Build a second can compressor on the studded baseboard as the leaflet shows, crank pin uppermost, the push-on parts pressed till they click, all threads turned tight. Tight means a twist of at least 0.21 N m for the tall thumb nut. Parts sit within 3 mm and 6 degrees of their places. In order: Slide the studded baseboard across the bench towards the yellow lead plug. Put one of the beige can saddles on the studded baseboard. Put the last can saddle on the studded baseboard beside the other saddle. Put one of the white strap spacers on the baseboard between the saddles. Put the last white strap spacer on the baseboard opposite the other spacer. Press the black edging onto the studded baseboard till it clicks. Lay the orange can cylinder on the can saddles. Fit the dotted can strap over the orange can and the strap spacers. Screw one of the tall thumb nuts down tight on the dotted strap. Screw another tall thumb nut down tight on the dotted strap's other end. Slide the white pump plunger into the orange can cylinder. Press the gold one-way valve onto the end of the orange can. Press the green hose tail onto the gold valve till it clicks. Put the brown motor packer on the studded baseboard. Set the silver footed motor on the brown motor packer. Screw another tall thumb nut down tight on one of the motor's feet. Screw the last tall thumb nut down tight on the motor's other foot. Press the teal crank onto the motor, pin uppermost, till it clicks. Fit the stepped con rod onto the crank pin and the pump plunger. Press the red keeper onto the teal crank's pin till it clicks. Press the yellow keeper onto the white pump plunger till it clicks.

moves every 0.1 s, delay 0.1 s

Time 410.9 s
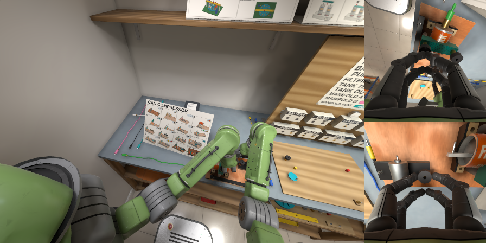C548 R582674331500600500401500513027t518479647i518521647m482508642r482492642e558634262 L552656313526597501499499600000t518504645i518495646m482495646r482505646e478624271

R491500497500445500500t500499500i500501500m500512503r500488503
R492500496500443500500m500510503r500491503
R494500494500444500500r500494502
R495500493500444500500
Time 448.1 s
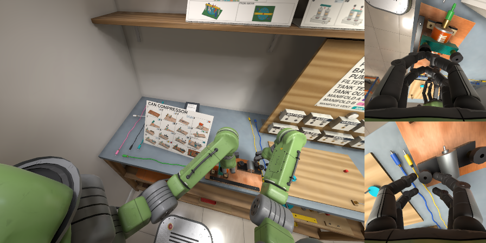C548 R609676324500600500415500553032t518476647i518524647m482524646r482476646e568632262 L552658313526597501499499600000t518504645i518495646m482495646r482505646e478627271

hold
hold
R499499499500502500500t500503500i500496500m500497500r500502501
Rt500505500i500494500m500495500r500504501
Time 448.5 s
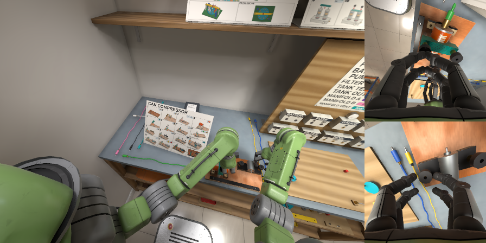C548 R609676324500600500413500549032t518476647i518524647m482524646r482476646e568631262 L552658313526597501499499600000t518504645i518495646m482495646r482505646e478627271

R500500500500503500500t500505500i500494499
R501500500500505500500t500505500i500494499m500495500r500506500
R501500499500509500500t500501499i500498499m500498500r500503499
R502500498500514500500t500508497i500487496m500490497r500511496
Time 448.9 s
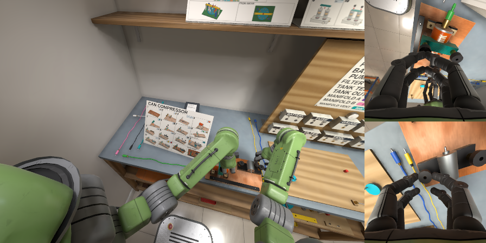C548 R609676324500600500415500553024t518480647i518520647m482519646r482481647e568632262 L552658313526597501499499600000t518504645i518495646m482495646r482505646e478627271

R503500497500523500500t500516493i500476490m500480491r500520491
R503499496500533500500t500521491i500469485m500474487r500526487
R504499494500544500500m500482490r500518490
R504499493500551499500t500521491i500469485m500485492r500515492
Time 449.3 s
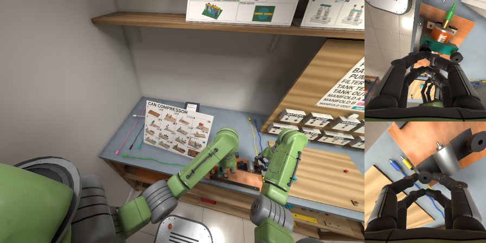C548 R610676323500600500437500578021t518481646i518518647m482506642r482494642e568633262 L552658313526597501499499600000t518504645i518495646m482495646r482505646e478627271

R502499494500542499500
R500499496500528500500
R500499497500521500500
R500499497500520500500
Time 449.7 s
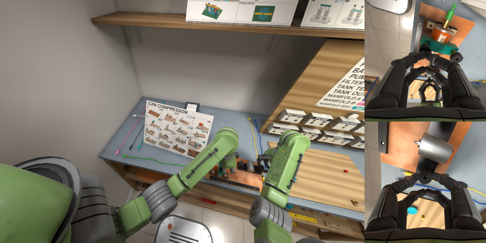C548 R611676321500600500491500600021t518482646i518518647m482505641r482495641e568636261 L552658313526597501499499600000t518504645i518495646m482495646r482505646e478627271

R500499497500519500500
R500499496500522500500
R498499494500536500500e498502497
R497499493500550500500e497500495
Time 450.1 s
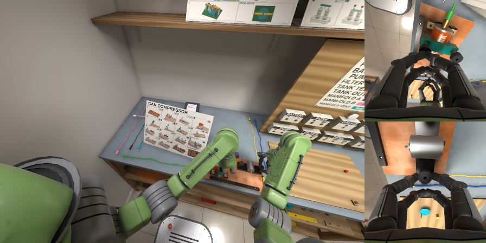C548 R611676319500600500521500598021t518482646i518518647m482505641r482495641e568637260 L552658313526597501499499600000t518504645i518495646m482495646r482505646e477627271

R495499493500557500500
R494500494500557500500
R494500496500545500500
R496499497500530501500
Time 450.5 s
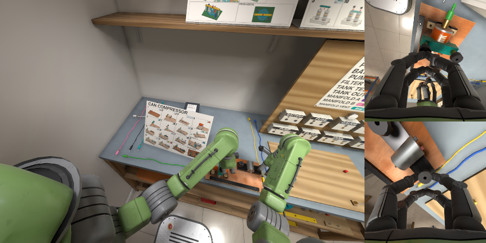C548 R609676317500600500583500555021t518482646i518518647m482505641r482495641e567639258 L552659313526597501499499600000t518504645i518495646m482495646r482505646e477627271

R498499499500515501500
Re498494497
hold
hold
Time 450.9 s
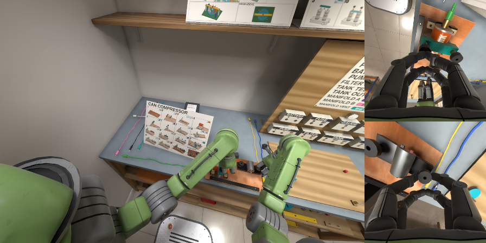C548 R608676316500600500595501530021t518482646i518518647m482505641r482495641e566640257 L552659313526597501499499600000t518504645i518495646m482495646r482505646e477627271

hold
R500499499500498500500t500516494i500477490m500489495r500511495
R500499500500496500500t500506498i500492497m500496498r500504498
R501499500500492500500t500499500i500501500m500501500r500499500
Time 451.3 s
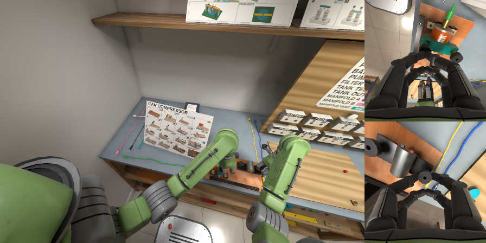C548 R608676316500600499595501531021t518482646i518518647m482506642r482495641e566639257 L552659313526597501499499600000t518504645i518495646m482495646r482505646e477627271

R502500500501486500500t500499500i500501500m500501500r500499500
R503500501501477500500t500498500i500501500m500501500r500499500
R504500502500468500500t500498500i500502500m500502500r500498500
R505500504500456500500t500496500i500504500m500507501r500493501
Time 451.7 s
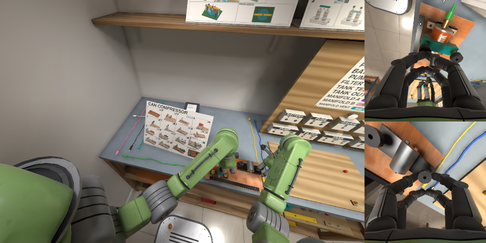C548 R608676317500600500587500550025t518479647i518520647m482507642r482493642e567639257 L552659313526597501499499600000t518504645i518495646m482495646r482505646e477627271

R504500507500446500500m500511503r500489503
R503500508500441500500t500499500m500512504r500488504
R502499508500440500500m500509503r500491503
R500499509501441500500m500506502r500494502
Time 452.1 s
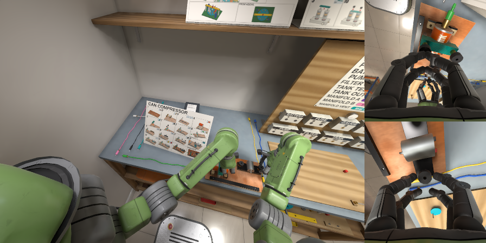C548 R610676319500600499530501595032t518476647i518524647m482517645r482483645e568636259 L552659313526597501499499600000t518504645i518495646m482495646r482505646e477627271

R498499509501440500500
R496500508500441500500
R495500507500443499500m500501500r500498500
R495500505500455500500m500501500
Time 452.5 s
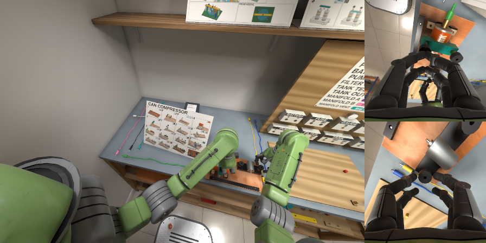C548 R610676323500600500447500585032t518476647i518524647m482523647r482477647e568632261 L552659313526597501499499600000t518504645i518495646m482495646r482505646e477627271

R496500502500470500500r500499500
R498499501500484500500
Re498491497
Re498491497
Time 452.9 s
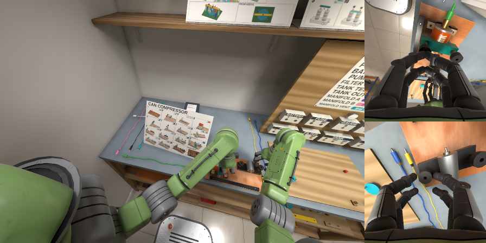C548 R609676324500600500413500550032t518476647i518524647m482524647r482476647e568631262 L552659313526597501499499600000t518504645i518495646m482495646r482505646e477627271

hold
R499500500
Rt500503500i500496500m500497500r500503500
R500500500500501500500t500505500i500494500m500495500r500505500
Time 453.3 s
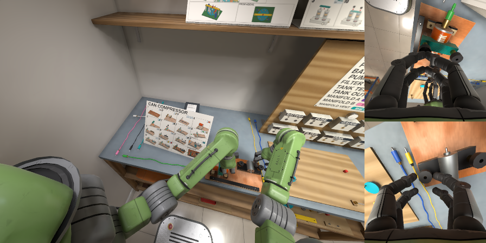C548 R608676324500600500413500549032t518476647i518524647m482524647r482476647e567629261 L552659313526597501499499600000t518504645i518495646m482495646r482505646e477627271

R500500499501502500500t500505500m500495500
R500500499501504500500t500505500i500494500m500495500r500505500
R500500499500505500500t500500499i500499499m500495500r500505500
R501500499499509500500t500506498i500491497m500494498r500506498
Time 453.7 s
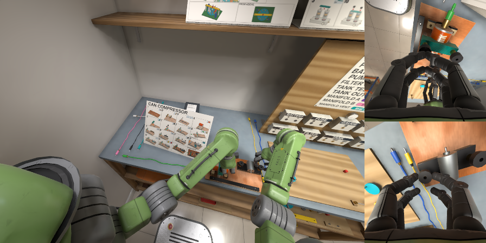C548 R609676324500600500415500552025t518480647i518520648m482519647r482481647e567629261 L552659313526597501499499600000t518504645i518495646m482495646r482505646e477627271

R502500499500514500500t500514495i500480492m500484493r500515494
R503499498500523500500t500521491i500471486m500476487r500523488
R503500496500532500500t500521491i500469485m500479489r500521489
R503500494500544500500t500522490i500469485r500516492
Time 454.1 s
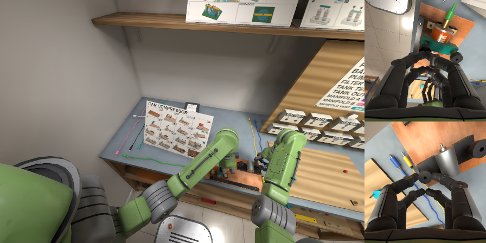C548 R609676324500600500427500569022t518481646i518519647m482505642r482494642e568630261 L552659313526597501499499600000t518504645i518495646m482495646r482505646e477627271

R503499492500554500500
R502499491500558500500
R500499491500559500500
R498499491500559500500
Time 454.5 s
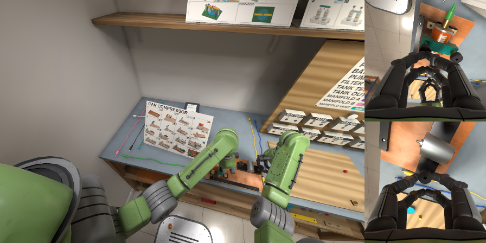C548 R611676321500600500492500600021t518482646i518519646m482505641r482494642e568633260 L552659313526597501499499600000t518504645i518495646m482495646r482505646e477627271

R496499492500559500500
R494499493500559500500
R493499494500556500500
R494499496500545500500
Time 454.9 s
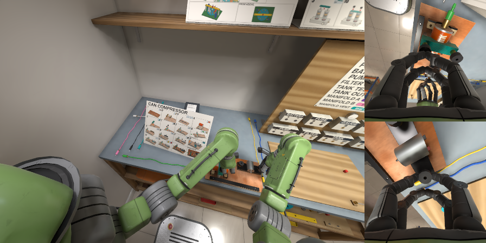C548 R609676317500600500570500571021t518482646i518519646m482505641r482494642e567638258 L552659313526597501499499600000t518504645i518495646m482495646r482505646e477627271

R496499498500530500500t501521491i500470486m500486493r500514492
R498499499500515501500
hold
R500499500500501500500
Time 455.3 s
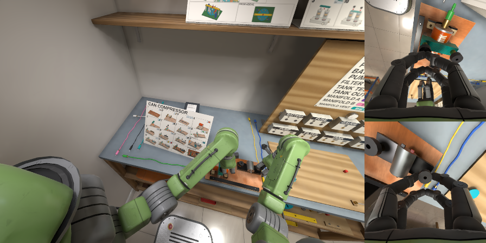C548 R607676316500600500595500531021t519482646i518519646m482505642r482494642e566640257 L552659313526597501499499600000t518504645i518495646m482495646r482505646e477627271

hold
hold
R500499500500498500500t500516494i500477491m500489495r500511495
R501499500500495500500t500505499i500492498m500496499r500504499
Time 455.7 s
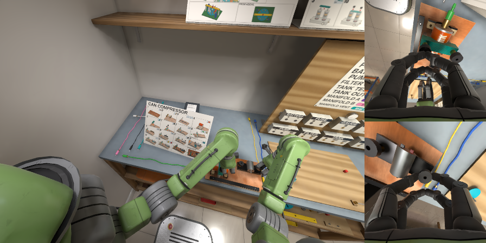C548 R607676316500600500595500530021t519482646i518519646m482505642r482494642e566640257 L552659313526597501499499600000t518504645i518495646m482495646r482505646e477627271

R501499500500491500500t500499500i500501500m500501500r500499500
R502500501500487500500t500499500
R503500502500478500500t500499499i500502499m500502499r500499499
R504500502500467500500t500498500i500502500m500502500r500498500
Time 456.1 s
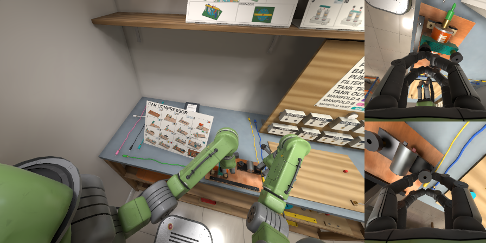C548 R608676316500600500591500541025t519479647i518520647m482507642r482493643e566639257 L552659313526597501499499600000t518504645i518495646m482495646r482505646e477627271

R504500504500455500500t500496499i500504500m500507501r500493501
R504500506500446500500t500496500m500512503r500488503
R504500508500441500500t499499500m500512503r500488503
R502500508500440500500m500510503r500491503
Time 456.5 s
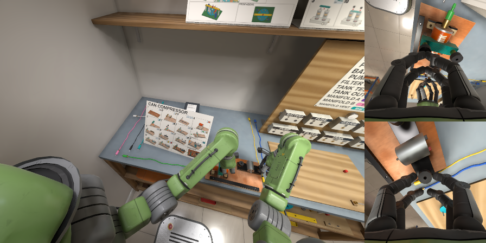C548 R610676318500600500550500586032t519476646i518523647m482513643r482486643e567637259 L552659313526597501499499600000t518504645i518495646m482495646r482505646e477627271

R500499509501441500500r500495502
R498499509501441500500r500497501
R496500508500441500500m500502501
R494500507500442500500
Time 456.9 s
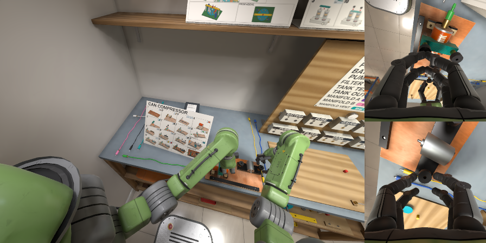C548 R610676322500600500467500594032t518476646i518524647m482523646r482478646e568633261 L552659313526597501499499600000t518504645i518495646m482495646r482505646e477627271

R495500505500455500500r500499500
R496500503500469500500
R498499501500485500500
R499499500500495500500
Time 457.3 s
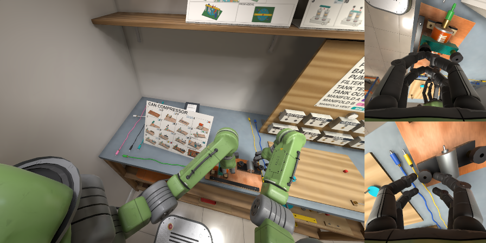C548 R609676324500600500415500553032t518476647i518524647m482524647r482476646e568631262 L552659313526597501499499600000t518504645i518495646m482495646r482505646e477627271

Re498491497
Re498492497
hold
hold
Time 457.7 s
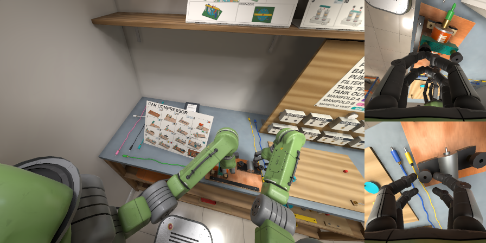C548 R608676324500600500413500549032t518476647i518524647m482524647r482476646e567629261 L552659313526597501499499600000t518504645i518495646m482495646r482505646e477627271

R500500499500501500500t500503500i500497500m500497500r500503500
R500500499500502500500t500505500i500495500m500495500r500505500
R500500500500504500500i500495500m500495500
R501500500500505500500i500495500m500495500r500505500
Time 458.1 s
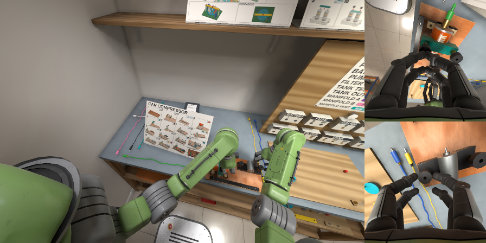C548 R608676324500600500414500550027t518479647i518522647m482522647r482478646e567629261 L552659313526597501499499600000t518504645i518495646m482495646r482505646e477627271

R501500499500508500500t500499500i500500499m500495500r500505500
R501500498500514500500t500505498i500493498m500494498r500506498
R502500497500523500500t500513495i500481493m500484493r500515493
R503500496500533500500t500521492i500472488m500476488r500523488
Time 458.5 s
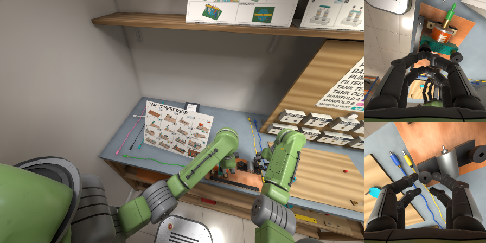C548 R609676324500600500421500561026t518479647i518521646m482515646r482484646e568630261 L552659313526597501499499600000t518504645i518495646m482495646r482505646e477627271

R504499495500544500500t500515494i500479491m500487493r500513494
R504499493500553500500t501516494i500477490m500491496r500509496
R502499491500558500500t501518492i500474488m500489494r500512494
R500499491500559500500t500520492i500472487m500486493r500514493
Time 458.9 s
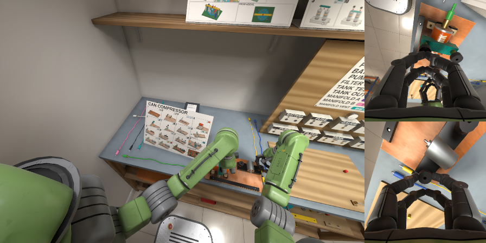C548 R610676322500600500470500596021t518482646i518519646m482505642r482494641e568632260 L552659313526597501499499600000t518504645i518495646m482495646r482505646e477627271

R498500491500559500500
R497499491500559500500e497506496
R495499492499559500500e497505495
R494500494500557500500e497505495
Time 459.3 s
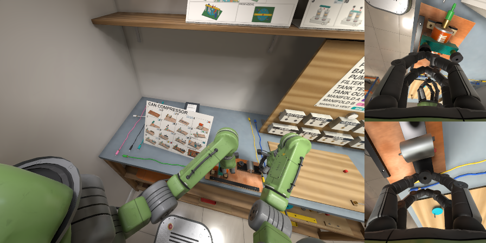C548 R610676318500600500553500585021t518482646i518519646m482505642r482494641e567636258 L552659313526597501499499600000t518504645i518495646m482495646r482505646e477627271

R494500496500545500500e497505496
R496499497500530500500e499504498
R498499498500515500500
R499499499500505500500
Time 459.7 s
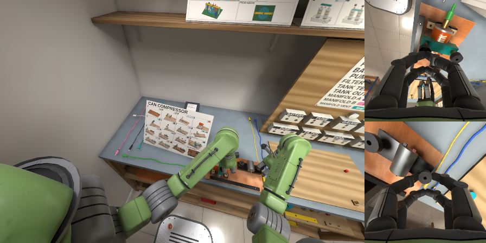C548 R608675316500600500594500534021t518482646i518519646m482505642r482494641e566637257 L552658313526597501499499600000t518504645i518495646m482495646r482505646e478626271

hold
Rt501518492m500487493r500513494
Rt501514494i500479491m500490495r500510495
R500500499500498500500t500505499i500492498m500497499r500503499
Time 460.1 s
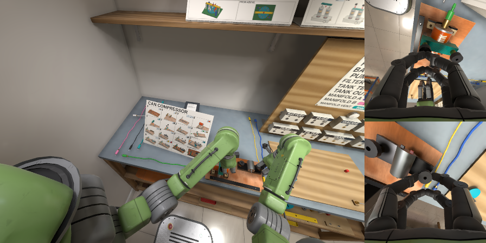C548 R607675316500600500596500529021t518482646i518519646m482505642r482494641e566637256 L552657313526597501499499600000t518504645i518495646m482495646r482505646e478626271

R501500500500495500500t499500500i500501500m500501500r500499500
R501500500500491500500t499499500i500501500m500501500r500499500
R502500500500486500500t500499500i500501500m500501500r500499500
R503500501500477500500t500498500i500502500m500502500r500498500
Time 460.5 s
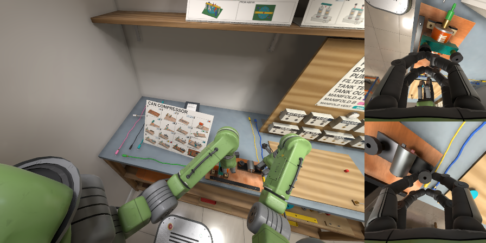C548 R608675316500600500593500536025t518480647i518521647m482507642r482493642e566637257 L552657313526597501499499600000t518504645i518495646m482495646r482505646e478626271

R504500502500467500500t500496500i500504500m500507501r500493501
R505500504500455500500t500496500i500504500m500512503r500489503
R505500506500446500500t500498499i500502499m500512503r500488503
R504499508500442500500i500499500m500509503r500491503
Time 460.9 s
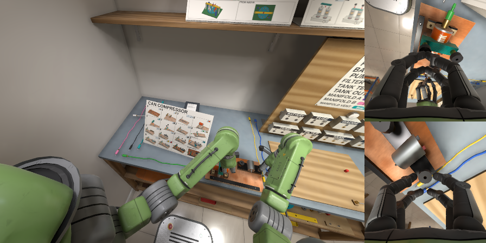C548 R609675317500600500567500574033t518476647i518524647m482513644r482487643e567635258 L552657313526597501499499600000t518504645i518495646m482495646r482505646e478626271

R502499509500441500500t500501500i500499500m500506502r500494502
R500499509500440500500
R498500509500440500500
R495500508500440500500m500501500r500499500
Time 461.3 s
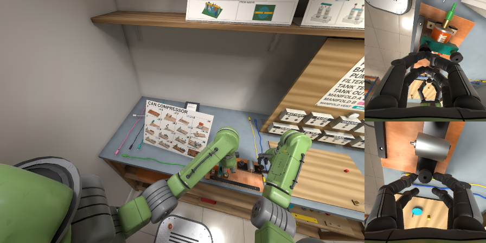C548 R611675321500600500488500599032t518476647i518524647m482523647r482477646e568631260 L552657313526597501499499600000t518504645i518495646m482495646r482505646e478626271

R494499507501443500500m500501500r500499500
R495499505501455500500
R497500502500470500500
R498500500500485500500
